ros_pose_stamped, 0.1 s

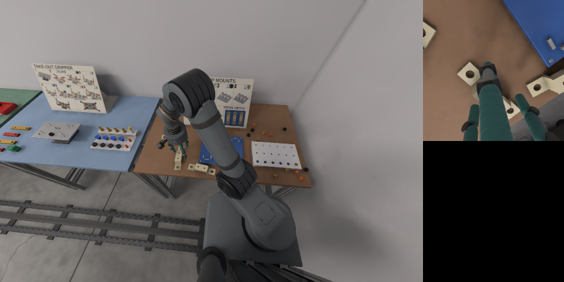R 389 372 904, 1 1 -100, 5 -100 -1, 72. Base. Head 5 56. Camera 11 175 1587, 56 5 -83, 9 -100 0
pose: {position: {x: 0.3892, y: 0.3722, z: 0.9040}, orientation: {x: -1.000, y: -0.026, z: -0.005, w: 0.003}}
gripper: {position: 0.0721}
base: {forward: 0.0000, left: 0.0000, turn_left: 0.000}
head: {pan: 0.086, tilt: 0.977}

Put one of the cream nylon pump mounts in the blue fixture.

pose: {position: {x: 0.3712, y: 0.3827, z: 0.9039}, orientation: {x: -1.000, y: -0.026, z: -0.005, w: 0.003}}
base: {forward: 0.0000, left: -0.0001, turn_left: 0.000}
